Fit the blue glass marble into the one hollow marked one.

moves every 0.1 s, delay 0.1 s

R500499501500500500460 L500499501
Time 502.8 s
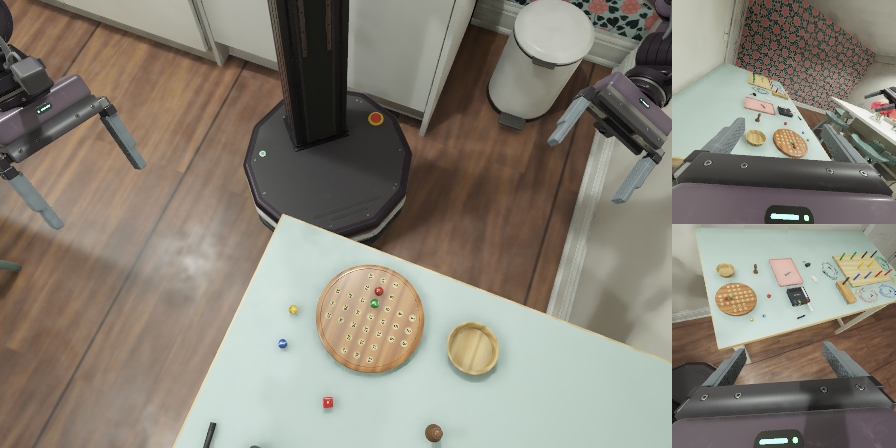C570 R429649318539573444440475424110e383581430 L583664332438509422424469557110e603673457

R505504499500501500460e495505492
R512513495501502499460e488514482
R520522490502503499500e485517468
R527530486503505499460e486517455
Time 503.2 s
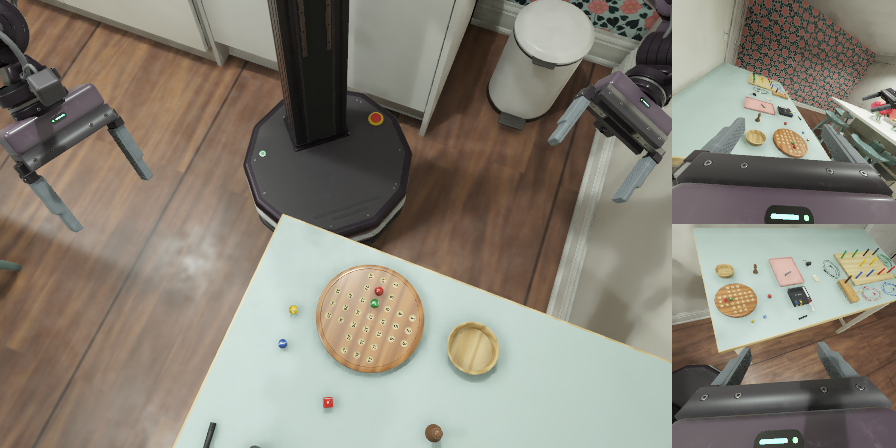C570 R434655315538574444437477426080e379585422 L583664333438509422424469557110e603673457

R531535484504506498460
R532536483505507498472 L500500501
R532536484505508498500
R532536485505508497500
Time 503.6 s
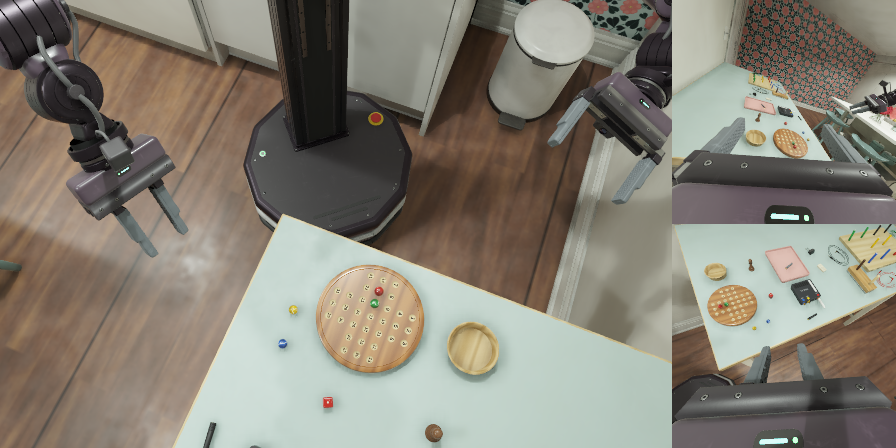C570 R448671307535577446429484431038e374598398 L583664332438509422424469557110e603673457

R531536484505508497500
R530537483505509498500
R529538483505509498500
R529539483505508498500e527564468
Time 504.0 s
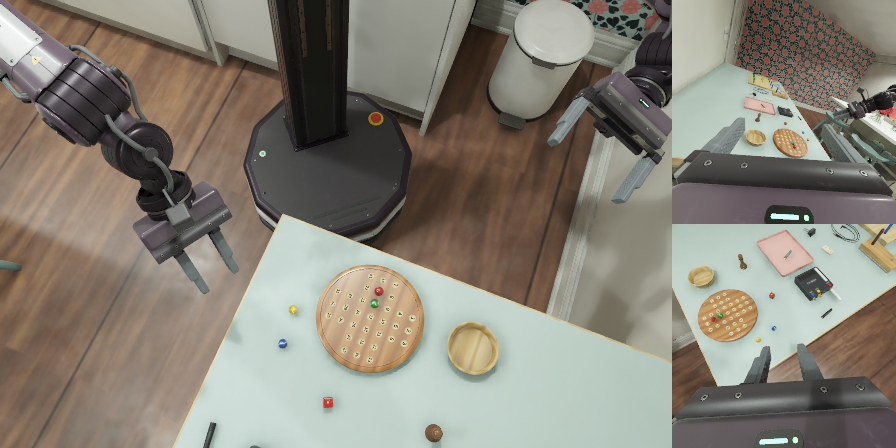C570 R462689299531580448420493440038e379630378 L583664332438509422424469557110e603673457

R528539483504507498500e530551474
R526540482504506498500e531542478
R521537484503505499500
R515529487502504499500
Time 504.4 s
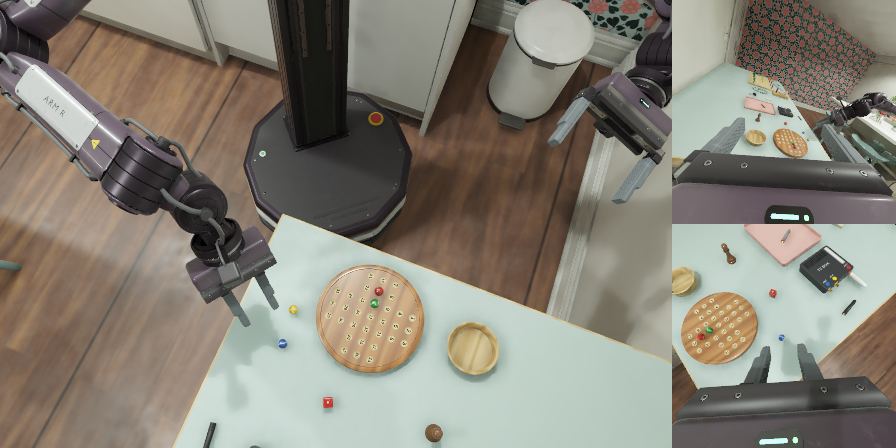C570 R473706290529582451415499448038e391649368 L583664332438509422424469557110e603673457

R508520491
R504511494
R502505498
R500502499
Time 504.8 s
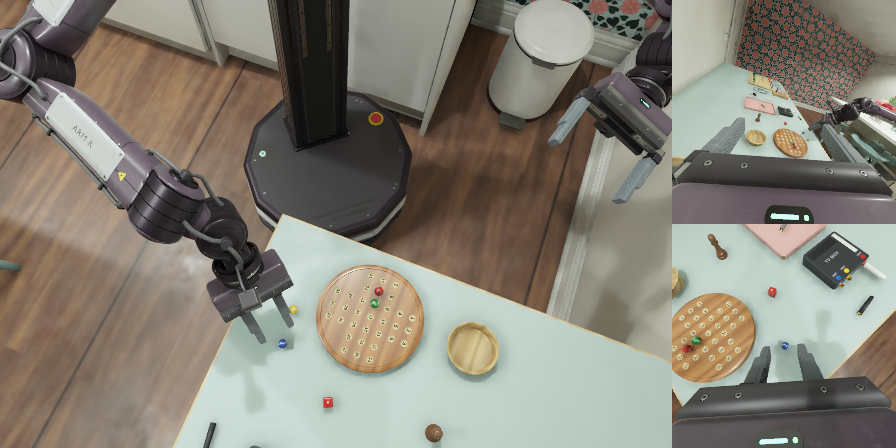C570 R476713287528583451414500450038e395653367 L583664332438509422424469557110e603673457

R500501500
hold
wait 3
R499499501
R499498502
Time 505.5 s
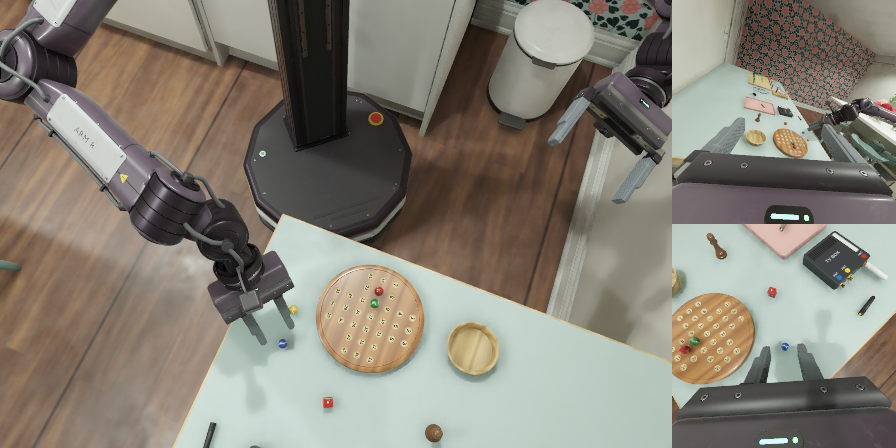C570 R476714287528583451414500450038e395653367 L583664332438509422424469557110e603673457

hold
hold
R500501500
R502506496500501500500
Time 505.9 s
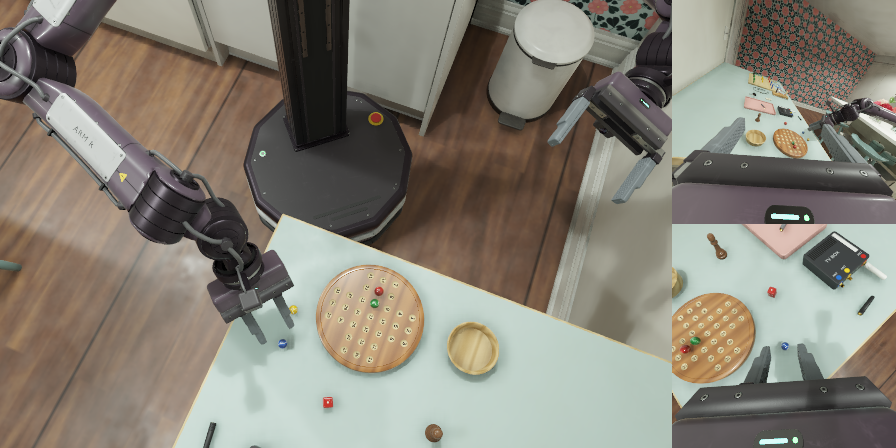C570 R476714287528583451414500450038e395653367 L583664332438509422424469557110e603673457

R505512492
R505516491
R503517493
R502514496
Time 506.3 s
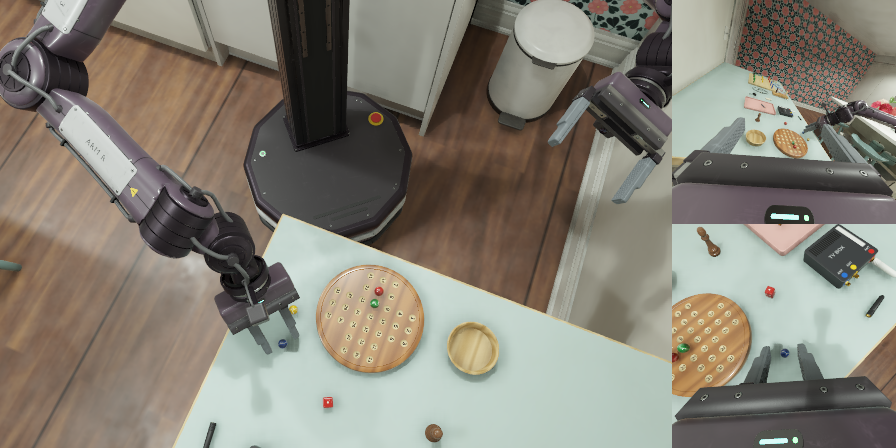C570 R478720283528583451413500450038e399656365 L583664332438509422424469557110e603673457

R501510499
R500506501
R499504501
hold
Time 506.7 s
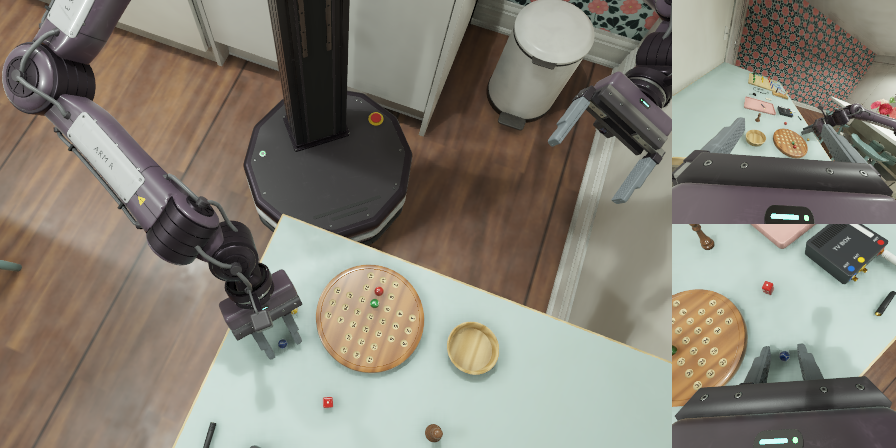C570 R478724283528583451413500450038e400658365 L583664332438509422424469557110e603673457

hold
hold
R500499501500500500462
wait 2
R499499501
hold
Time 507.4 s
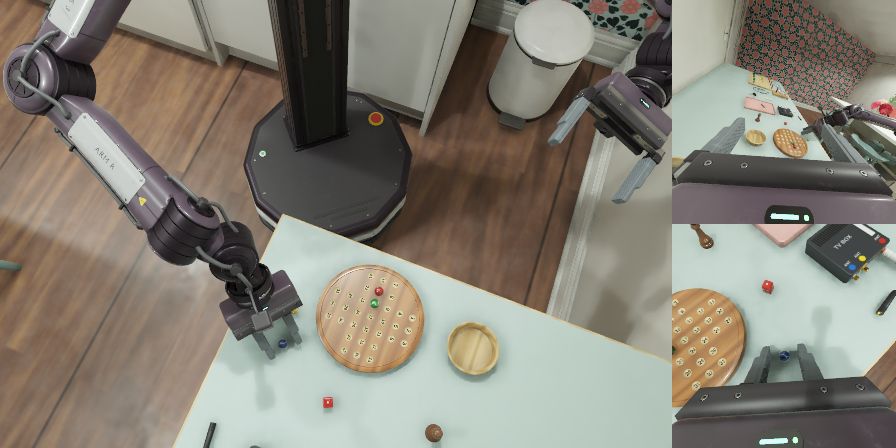C570 R478724283528583451413500450028e400658365 L583664332438509422424469557110e603673457

hold
hold
hold
R500495501
R501488501
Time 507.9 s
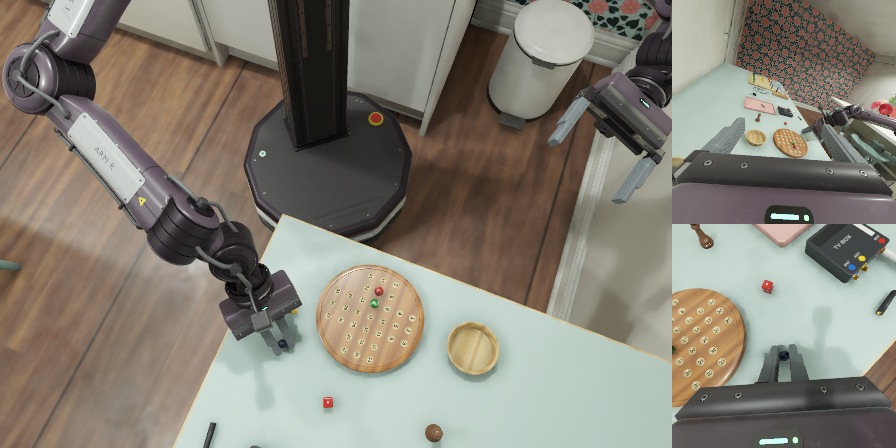C570 R478724283528583451413500450014e400657365 L583664332438509422424469557110e603673457

R507479503
R516471506500498499500
R529471510500496500500
R541476513499495500500
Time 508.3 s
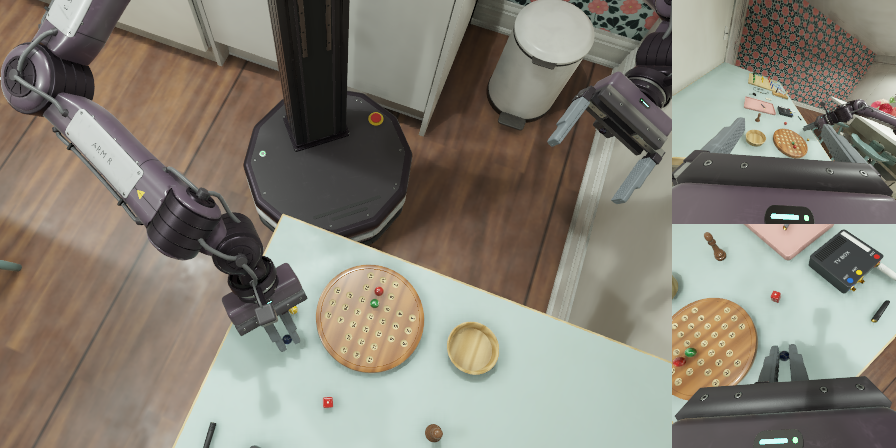C570 R483714284529582452414500449014e403656362 L583664332438509422424469557110e603673457

R549484515499495500500
R552490516500494500500
R552496516500494499500
R551501516499494499500
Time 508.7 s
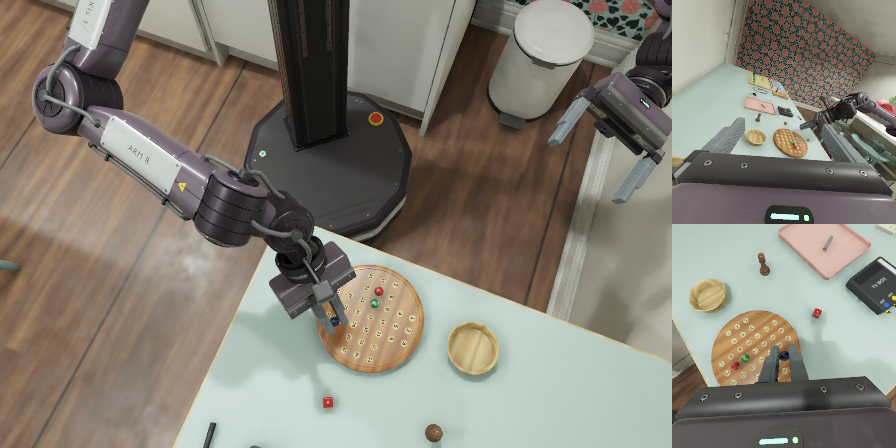C570 R506708290534582454419500441014e416660356 L583664332438509422424469557110e603673457

R546505515499495500500
R538506513500497499500
R527506509500498499500
R515505506
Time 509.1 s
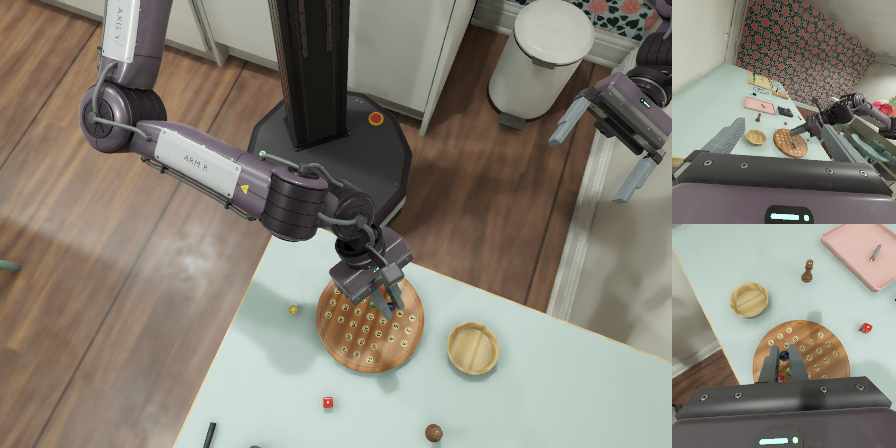C570 R525711296537582456423500436014e428664353 L584664332438509422424469557110e603673457

R506503503
R502501502
R501500501
hold
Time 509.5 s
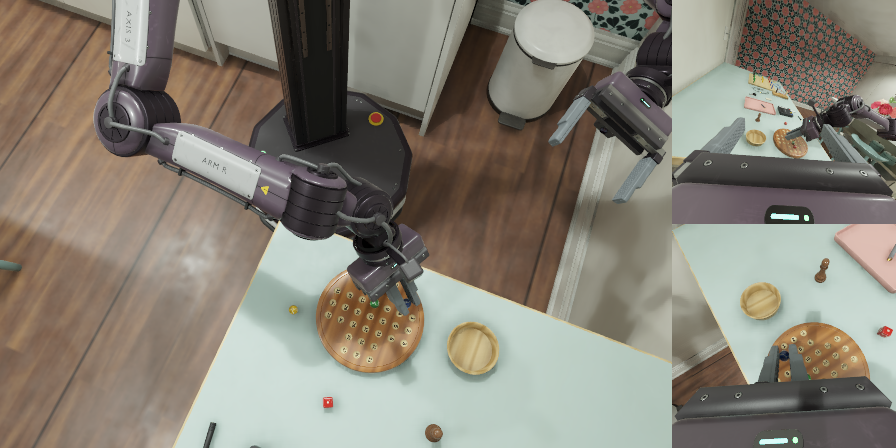C570 R528712297537582456423500436014e430664353 L584664332438509422424469557110e603673457

R499499501
hold
hold
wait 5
R502503495
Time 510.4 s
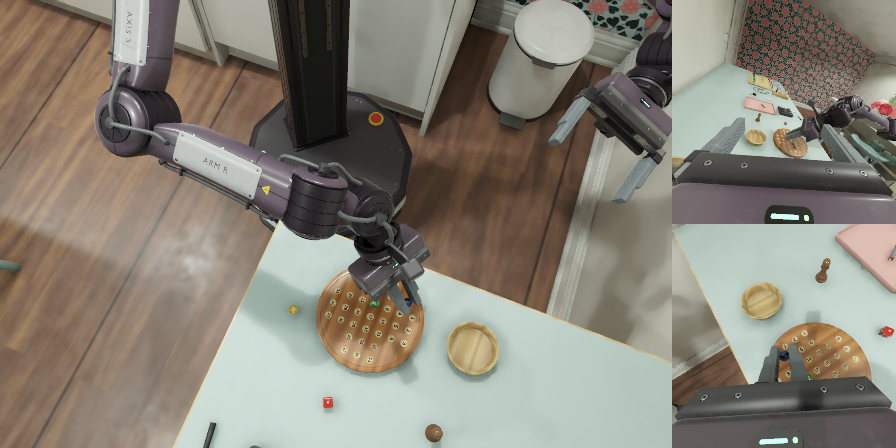C570 R529712297537582456423500436014e430664353 L584664332438509422424469557110e603673457

R505507491
R506511492500499500500
R504513494
R501511497
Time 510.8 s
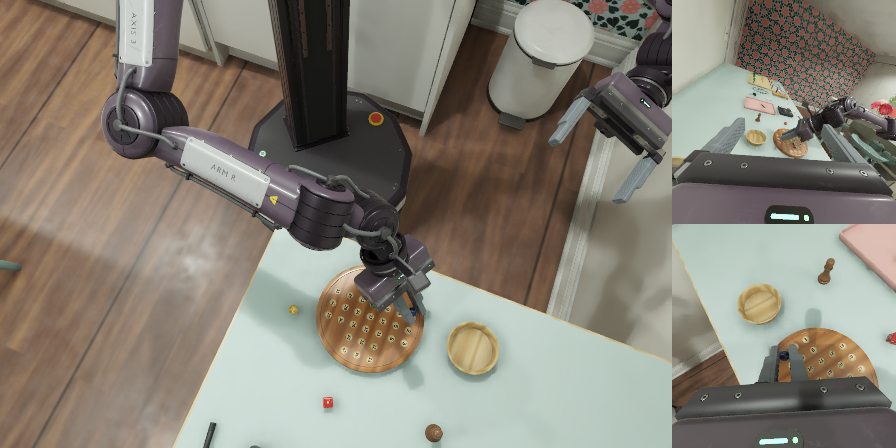C570 R531717293537582456424500435014e433664353 L584664332438509422424469557110e603673457

R499509500
R499506501
R499504501
R499503501
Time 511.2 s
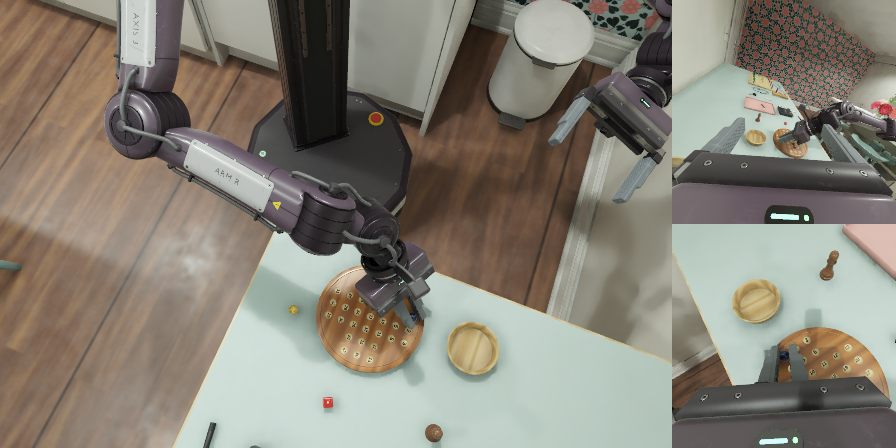C570 R532720293538582456424500435014e433665353 L583664332438509422424469557110e603673457

hold
hold
R499500500500500500519
hold
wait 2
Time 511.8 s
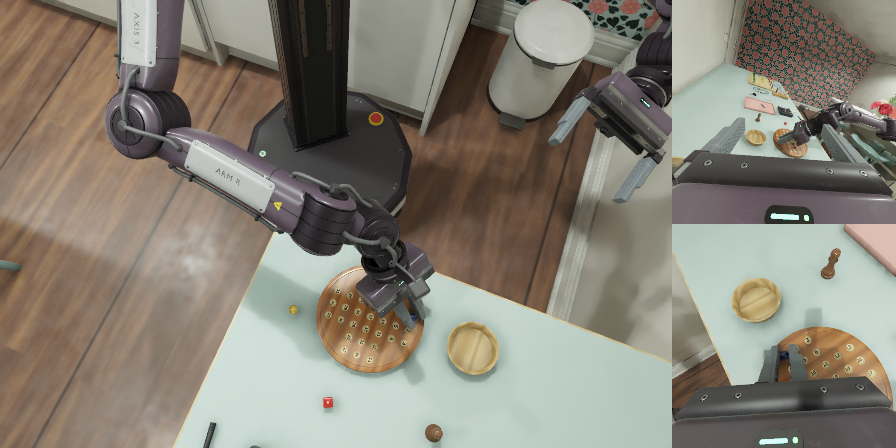C570 R532721293538582456424500435014e433665353 L584664333438509422424469557110e603673457

hold
R499499501
R499498501
R498492502
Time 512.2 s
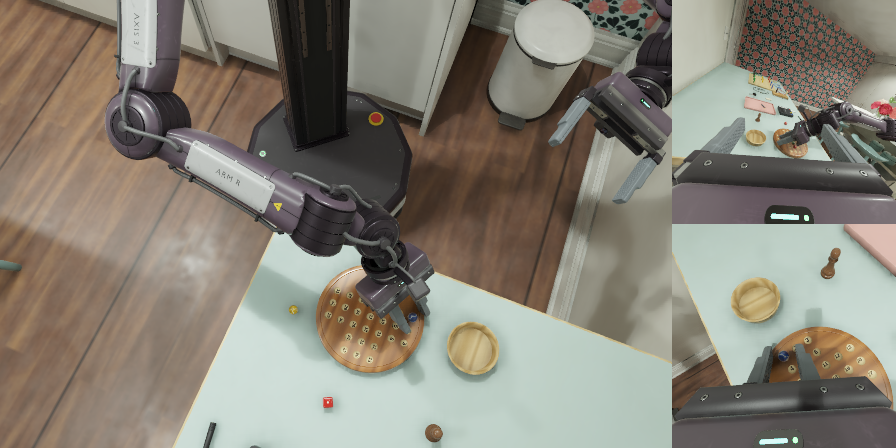C570 R532721293538582456424500435033e433665353 L584664332438509422424469557110e603673457

R497484502e502500500
R495473505
R491464510
R486459515
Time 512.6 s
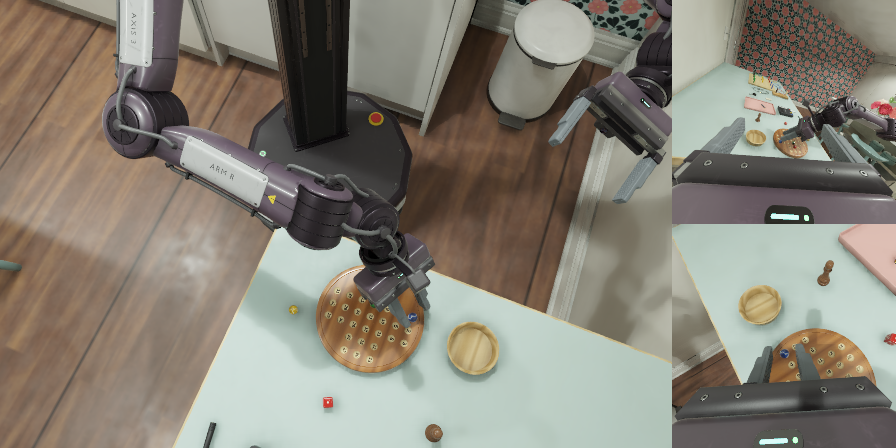C570 R530710295538581456424500435033e431664353 L584664332438509422424469557110e603673457

R482459520
R483466519
R486477515
R492489508
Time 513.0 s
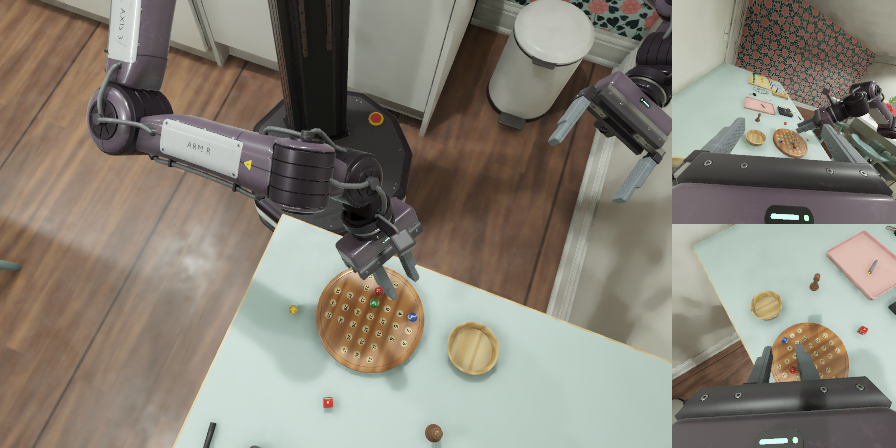C570 R523695303538581456424500435033e428662352 L583664333438509422424469557110e603673457

R497496502
R499499501
hold
hold
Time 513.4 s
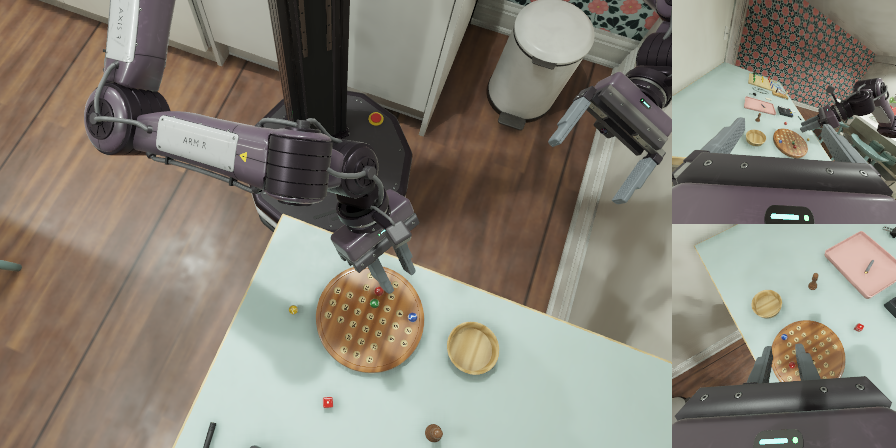C570 R523695303537582456424500435033e428661352 L584664332438509422424469557110e603673457

hold
hold
R500499502
hold
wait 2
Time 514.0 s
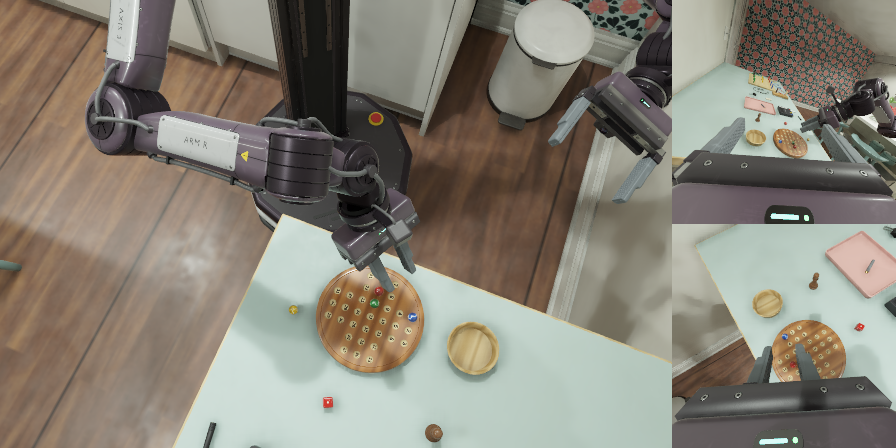C570 R523695304537582456424500435033e428661352 L584664332438509422424469557110e603673457

hold
hold
hold
hold
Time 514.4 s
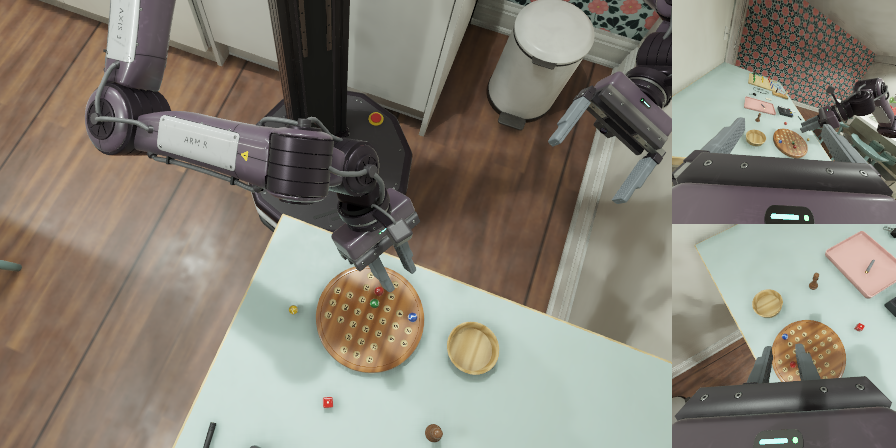C570 R523695304537582456424500435033e428661352 L584664332438509422424469557110e603673457

hold
hold
hold
hold
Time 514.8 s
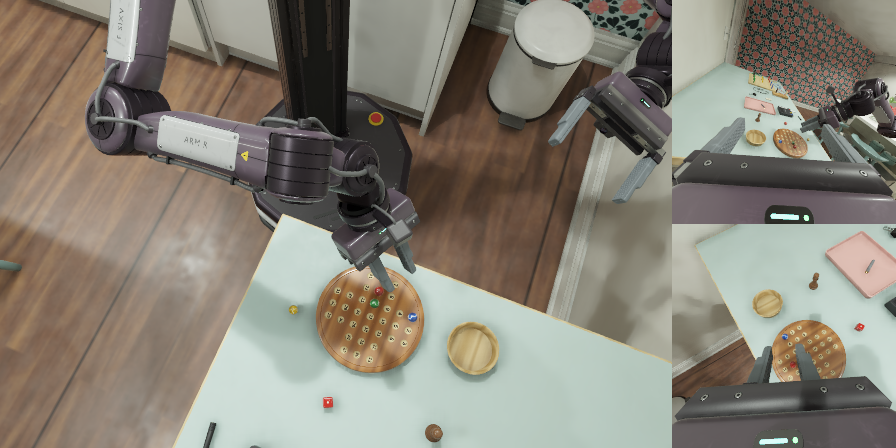C570 R523695304537582456424500435033e428661352 L584664332438509422424469557110e603673457

done
